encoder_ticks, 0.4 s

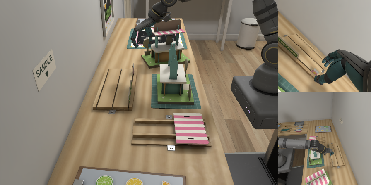R joints 44 26 38 83 -9 40 -5, 588 -101 984, 0 8 -100, 100 -6 -1, 41, tips 13 10 105, 18 65 105, 4 61 105. Torso joints 468. Base. Camera 609 879 1385, 0 -84 -55, -100 1 -1
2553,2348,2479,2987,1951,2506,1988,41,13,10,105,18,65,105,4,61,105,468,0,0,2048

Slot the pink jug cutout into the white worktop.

2500,2519,2425,2886,1901,2446,1968,24,13,16,105,18,56,105,4,56,105,468,0,0,2048
